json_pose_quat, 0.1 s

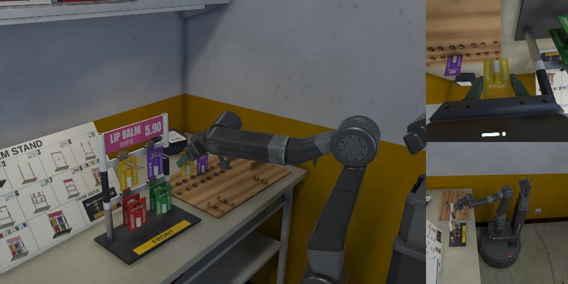R 560 -5 151, 72 -5 -69, 7 100 -1, 59. Base. Camera -225 885 708, 56 -73 -38, -79 -61 1
{"arm": {"position": [0.560, -0.005, 0.151], "rotation": [0.391, 0.029, 0.920, -0.016], "gripper": 0.059}, "base": [0.000, 0.000, 0.000]}

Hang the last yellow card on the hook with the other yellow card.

{"arm": {"position": [0.520, 0.028, 0.166], "rotation": [0.376, 0.026, 0.926, -0.023], "gripper": 0.055}}
